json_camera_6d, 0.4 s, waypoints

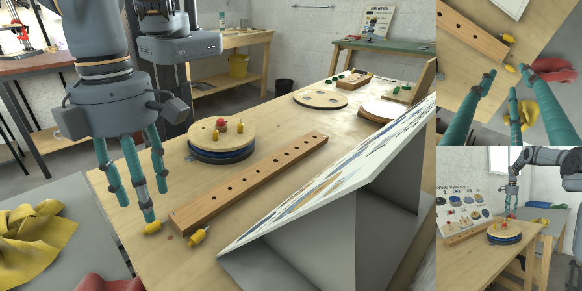R -122 89 387, 8 87 48, 42 41 -81, 62. Base. Camera 1213, -3 -84 -54
{"arm": {"position": [-0.122, 0.089, 0.387], "rotation": [0.906, -0.262, 0.331, 0.415, 0.408, -0.813], "gripper": 0.062}, "base": [0.000, 0.000, 0.000]}

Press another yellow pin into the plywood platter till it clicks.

{"arm": {"position": [-0.117, 0.096, 0.392], "rotation": [0.907, -0.212, 0.363, 0.420, 0.437, -0.795], "gripper": 0.035}, "base": [0.000, 0.000, 0.000]}
